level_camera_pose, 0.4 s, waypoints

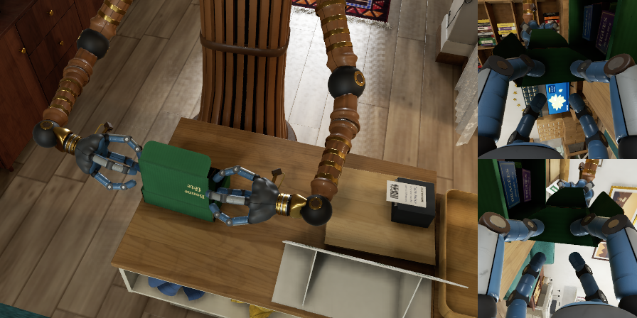R -292 1117 843, 93 17 -33, -10 -73 -68, 61, tips 0 -40 178, 39 0 178, 0 40 179, -40 0 178. L -51 1116 761, -93 18 31, 34 72 60, 60, tips 0 39 179, 38 0 178, 0 -40 179, -40 0 179. Base. Camera 2119, 1 78 62, 100 -1 0
R427779461593517467490427432061t500500500i500500500m500500500r500500500 L487779440407518531534572560060t500500500i500500500m500500500r500500500 B500500500

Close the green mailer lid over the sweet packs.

R434779459593517467490427433061i501500501 L480779443407518531534572560060i503500502m501500499
